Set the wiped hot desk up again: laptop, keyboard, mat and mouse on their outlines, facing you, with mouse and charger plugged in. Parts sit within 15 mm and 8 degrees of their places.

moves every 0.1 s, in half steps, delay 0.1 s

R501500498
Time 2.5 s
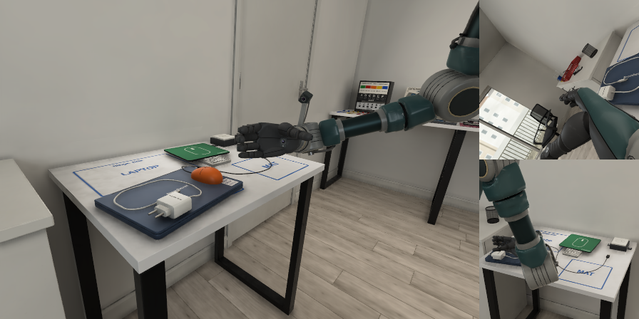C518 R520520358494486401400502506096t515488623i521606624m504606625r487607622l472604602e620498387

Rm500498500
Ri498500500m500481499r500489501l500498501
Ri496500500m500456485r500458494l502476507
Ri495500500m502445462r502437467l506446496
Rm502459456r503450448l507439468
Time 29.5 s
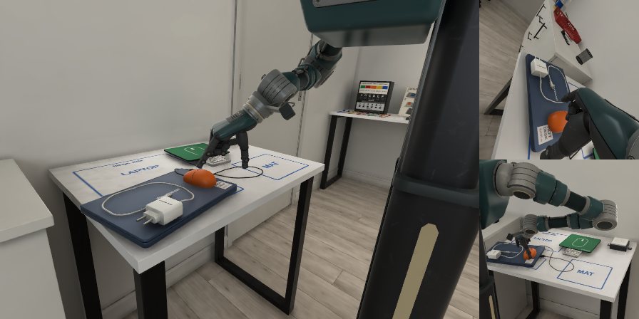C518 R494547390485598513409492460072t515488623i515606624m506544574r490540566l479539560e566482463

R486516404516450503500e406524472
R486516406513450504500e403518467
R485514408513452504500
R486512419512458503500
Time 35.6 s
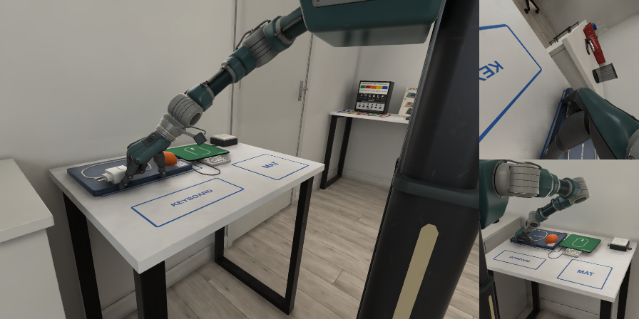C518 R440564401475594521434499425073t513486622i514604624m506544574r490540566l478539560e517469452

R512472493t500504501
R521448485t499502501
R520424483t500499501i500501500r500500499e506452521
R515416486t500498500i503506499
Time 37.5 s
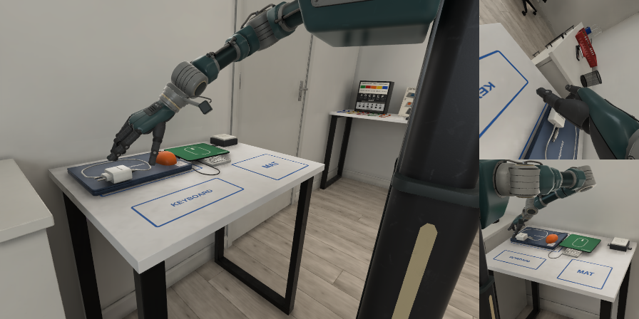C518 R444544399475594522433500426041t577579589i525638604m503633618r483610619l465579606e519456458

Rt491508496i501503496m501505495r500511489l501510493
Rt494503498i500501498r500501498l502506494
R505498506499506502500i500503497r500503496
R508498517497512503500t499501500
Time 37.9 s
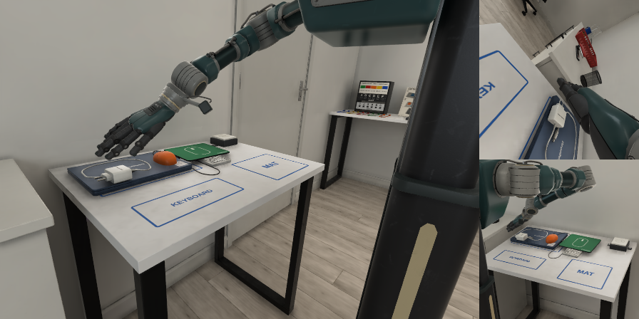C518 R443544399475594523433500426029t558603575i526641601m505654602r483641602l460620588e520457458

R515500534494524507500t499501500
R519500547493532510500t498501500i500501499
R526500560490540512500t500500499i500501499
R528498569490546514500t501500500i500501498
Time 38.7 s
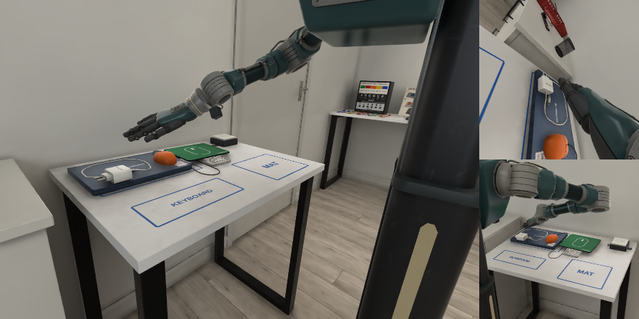C518 R453544422473593525406480471029t556604574i526641600m505654602r483642602l460622586e552476465

R530522576489550516500
R532526576489552516500i500501499
R532532576490552514500i501504495e550532487
R530538574488550513500e537528486
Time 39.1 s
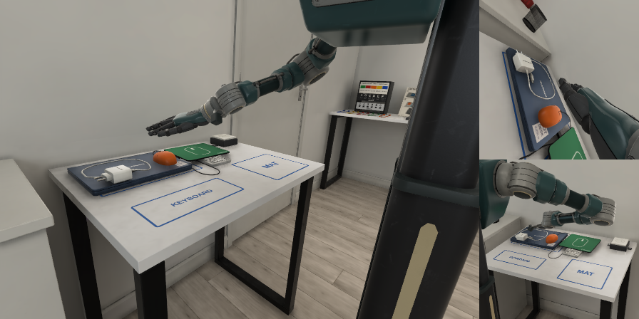C518 R458548436472592526405470502028t555604574i526639602m505654602r483642602l460622586e562482464

R529544573489550516500e532530482
R530548574489550516500e527534479
R531550572489550516500i500503496e519534478
R528550569488548513500
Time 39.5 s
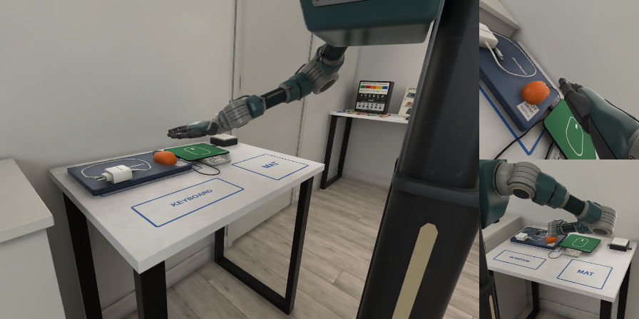C518 R466558453472592528417462541028t555604574i526640601m505654602r483642602l460622586e570490459

R524544559490542512500
R519534547493532510500
R514524531496522507500
R509514519497514503500
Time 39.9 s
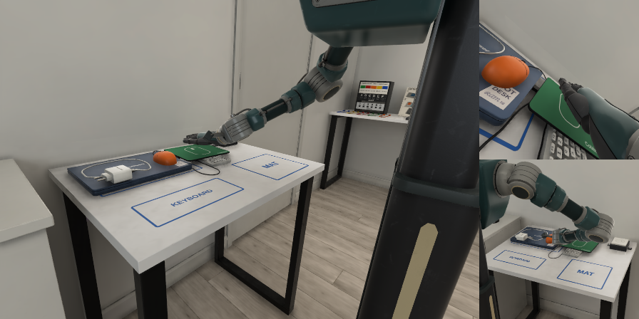C518 R470566465472591530435460564028t555604574i526640601m505654602r483642602l460622586e571494456

R504506507
R502500501500502500500
R501498498
hold
R499498498
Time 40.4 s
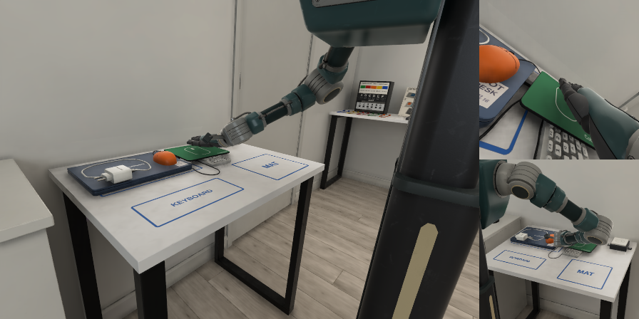C518 R471568467473592530438460567028t555604574i526640601m505654602r483642602l460622586e571495455

hold
hold
R499498498
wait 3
R501516496
R499534496
R499542498
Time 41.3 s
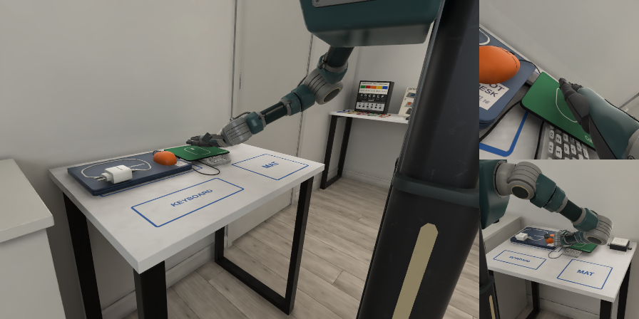C518 R471570467473592530438460567028t555604574i526640601m505654602r483642601l460622586e570497454

R500536500e486512490
R502528499
R506522500
R524516503i501502497r499502496
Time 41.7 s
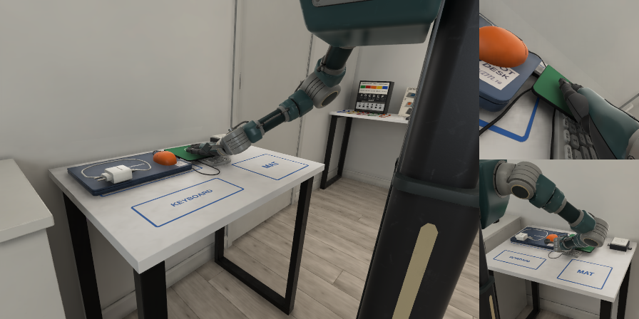C518 R471576467473591530438459567029t555604574i526642599m505654602r483643600l460622586e568499452

R543512509i501501498
R557508513499498498500i500501498r499501498
R560508509m499499501
R562508502i499500498r498501498
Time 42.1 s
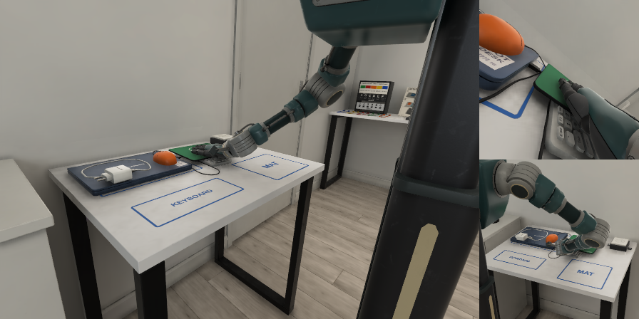C518 R478577469472591531437458566031t555604574i527644597m505655601r483645598l460622586e575496453

R565508490496500499500i499497502r498500497
R568508480496498499500i500499498e543478509
R569506472t503499500i500498500m499499501r498498499
R569508472497498497500i500499499r499497501
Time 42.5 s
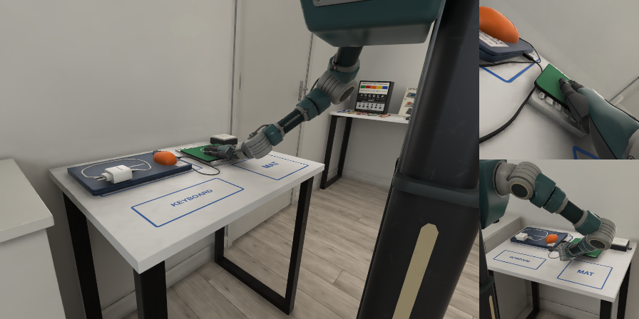C518 R489577468471591531437458565031t555604574i527644595m504655600r482646595l460623585e582494454

R570508475t502499501i500499501m499498502r500499500
R573510480499498498500m499497503r500499501
R574510482t498500501i500499502m499496504r500500501
R575512485499498498500i500498503r500500502
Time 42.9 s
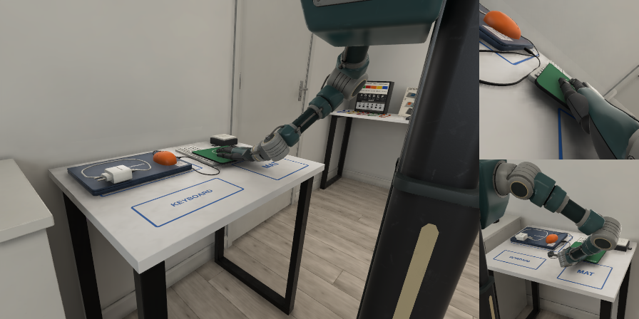C518 R502578464471591530436458565031t557604573i527644594m504655599r481645595l460623585e590490454

R575512485499498498500t500499502i500498503r501499503
R575514487501496498500i500498503m500496504r501499503e530476503
R575514487t501498503m500497503e526476504
R575514485t500499503i500498503r500501500
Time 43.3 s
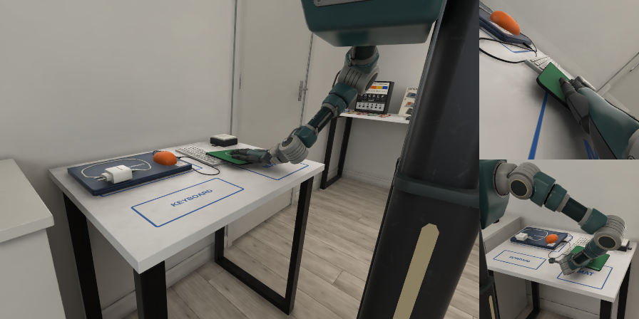C518 R517578461469590530435457563029t556604573i527644595m504654601r482644598l460623585e599484455

R576514483499498496500t498499503i500498504m500498503r500500501
R571514477t498499503i500497504r500500501
R565516471499498496500m501496505r501500500
R558516465t500498503i500496505m501495506r500498502
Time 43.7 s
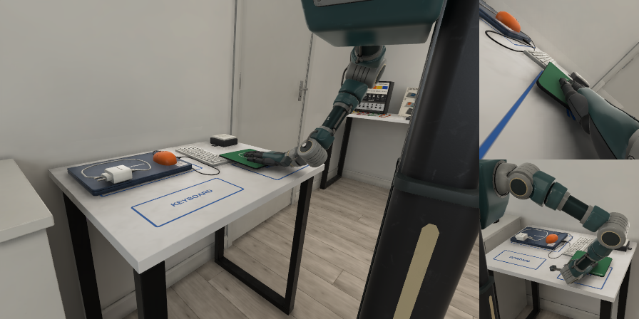C518 R530579458468590531435456562031t554605574i527645594m504655599r482646596l460623585e604481454

R553516461497498495500i500495505r500496504
R547516462i499495506m500494507r500498501
R541516466495498494500t499500502m500493507r500495505
R534514470t499500501i499495505m500494507r500499500
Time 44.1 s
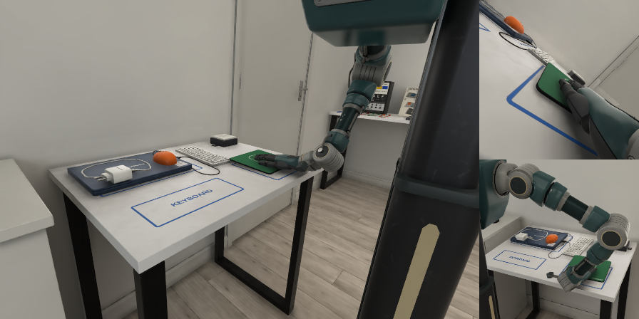C518 R539580452468589531434455561030t554603576i527643597m505653602r483644599l460623585e607481452

R525508478t501500500i500498502m500497503
R518508482t502500499r500501498
Ri500498503m500497503r500500498
Rt502499499i500498503r500500498
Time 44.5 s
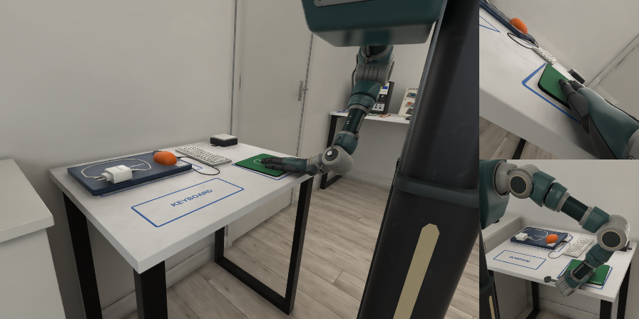C518 R543581449468590531434456561029t555604575i527643597m504653602r483644598l460623585e608481452

Rt502499499r500500497
Ri500498502r499500497
R501496496t501500500i500497503r500498499
R501480496t500501500i500497503r499500497
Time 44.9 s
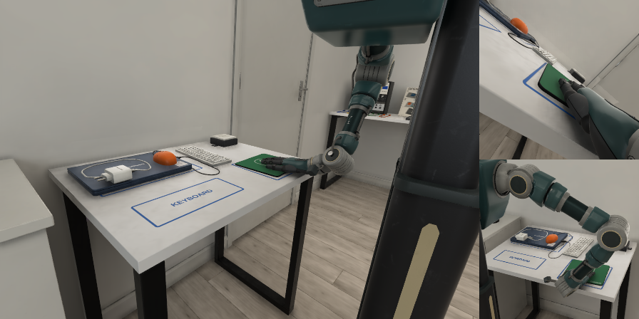C518 R543581449468590531434456561030t556604574i527644597m505654601r483645596l460623585e608481452

R494462498499496496500t500501500r500499502
R484448506502490494500i500500499m500499501r500501501
R463444512504480493500t501500500i500502498m500502498r500500502
R442448520505470489500t499500500m500503497r501498503
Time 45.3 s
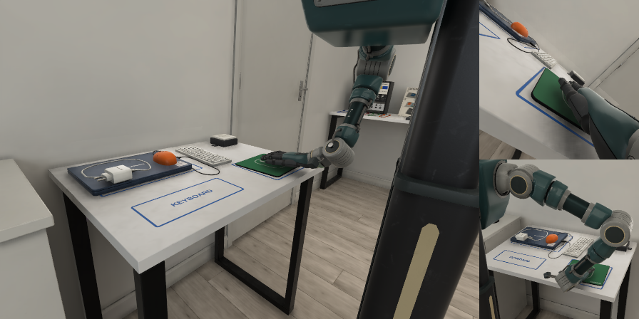C518 R542573449470591529430458558027t556604574i527641599m504650605r482645596l460623585e609473455

R424452525508458488500t500500501r500500501
R412448530510450486500t497501500
R407446533512444489500t497501500
R404448534511444491500t500500499
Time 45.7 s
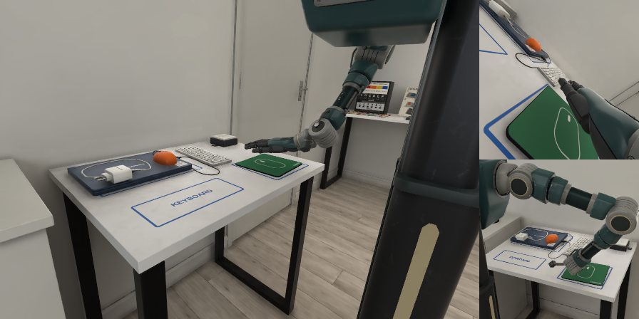C518 R526563455470592525413463532029t555604574i527643597m504653602r482645597l460623585e608463459

R406454535511444491500t501500500
R405460532512444489500
R405468532512446487500e464508516
R404474530512448487500e446516522
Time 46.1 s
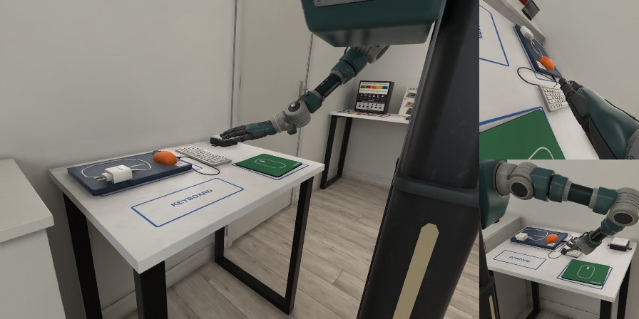C518 R509555461468592521405468497029t556604574i527643597m504653602r482645598l460623585e605461461

R402480529513448485500t501499500e428520525
R400484529513448483500e414524525
R400488529514450481500t500500501e406528520
R403490526514454479500e395530515
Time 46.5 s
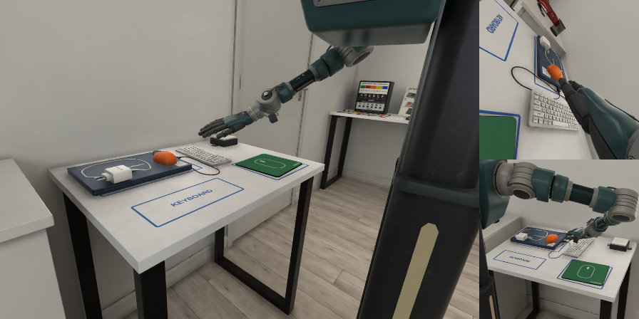C518 R491552468471594518410480461029t556604574i527643597m504653602r482645598l460623585e592464466

R414494523514458481500
R427496520511464484500
R447498516507472490500
R466496511504480495500
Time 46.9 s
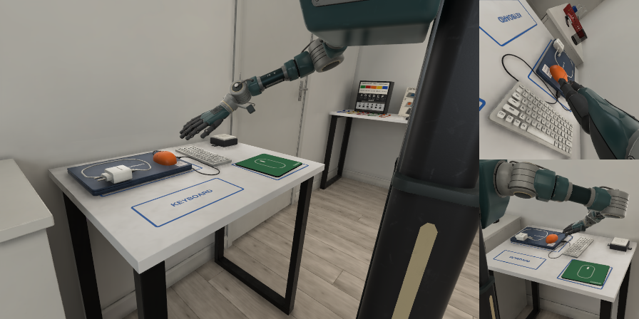C518 R473551474478596518424495435029t556604575i527643597m504653602r482645598l460623585e572470469

R482498503502490499500
hold
hold
R501498498500500500500
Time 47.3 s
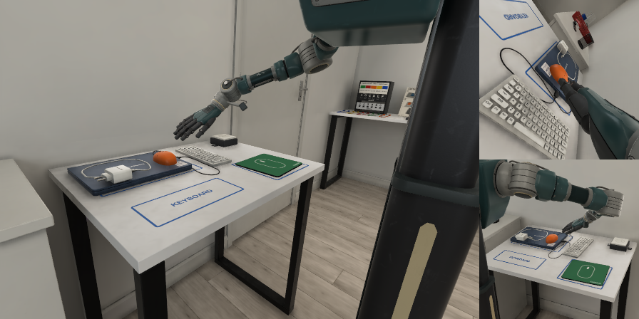C518 R468551476479596518431498428029t556604575i527643597m504653602r482645598l460623585e565471468

hold
hold
hold
Rt511492504i500496505m500498502r500499502
R501498496t523468520i499485515m501487511r501479515l501492507
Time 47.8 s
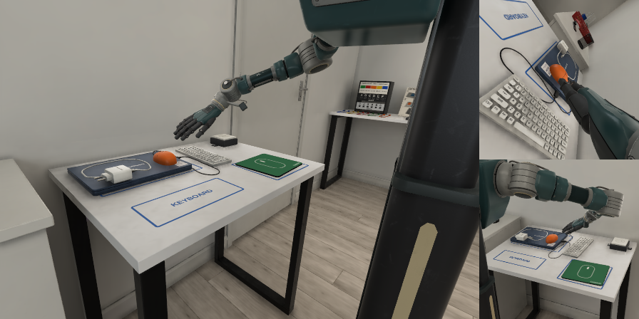C518 R468551476479596518431498428030t556603575i527643597m504653602r482645598l460623585e565471468

Rt514438538i498476520m501471519r504427519l506461519
Rt479415545i497469521m502464519r507402484l515426502
Rt441414530i498477513m501468511r506426454l517429468
Rt446444511r504468455l505458459
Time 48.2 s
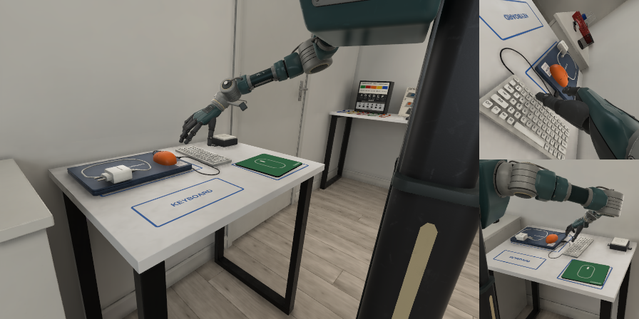C518 R468551476479596518431498428062t571546612i525620618m506625621r486571615l473581603e565471468

Rt467471499m500492501l506490474
Rt488490497r500499493l504500493
R501502498r500500495l502501496
R501514498497500497500
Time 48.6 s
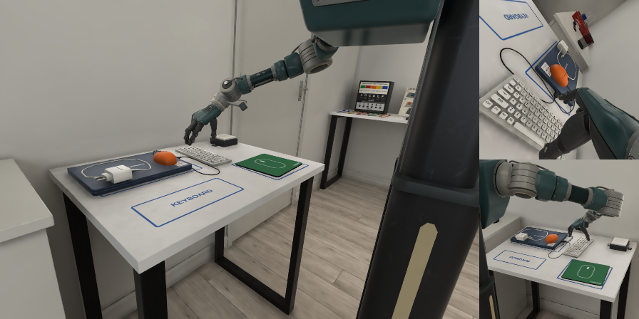C518 R468551476479596518431498428096t516489623i523606624m506607625r490540569l478538563e565471468

R501530498494500492500l501500498
R501538498494498492500l500500499
R501540498493498494500
R503536497497500497500
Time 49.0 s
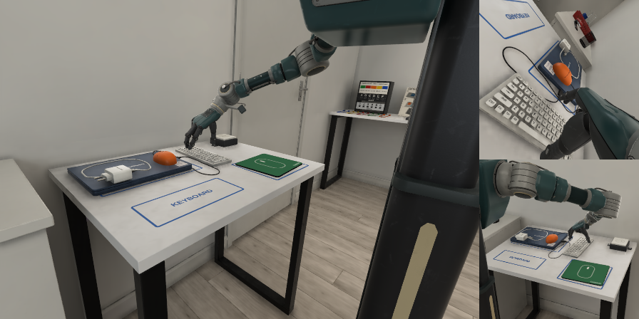C518 R468556476482597515431498428096t515488623i523606624m506607625r490540566l479539560e561474467

R501530496
R501522498
R501518498
R501512498
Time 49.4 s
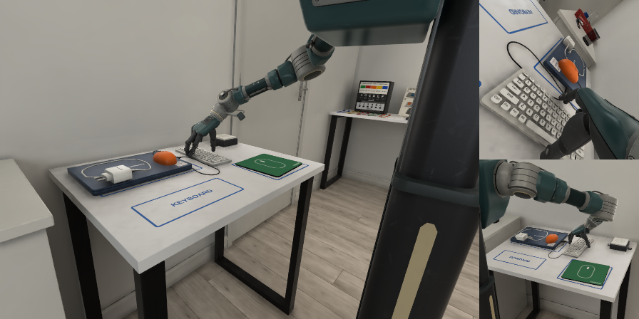C518 R468563476484598513431498428096t515488623i523606624m506607625r490540566l478539560e558478465

hold
Ri500499500
Rt500508501i500497501m500497500
Rt500513502i500491502m500491500
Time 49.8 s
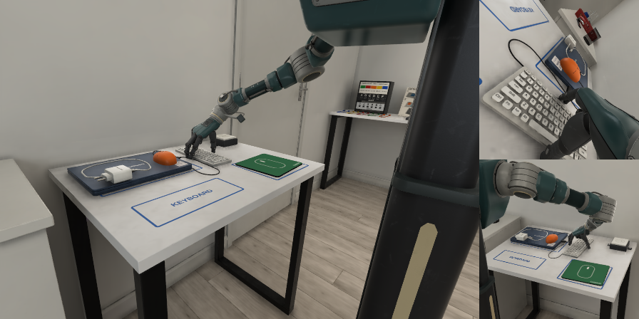C518 R468564476483598513431498428096t515488623i523607624m506607625r490540566l478539560e558479465

Rt500516501i500486502m500488500
Rt500501500i500484501m500488500
Rt500507501i501495501m500497500
Rt500523501i500489502m500490500r500501498l501500498
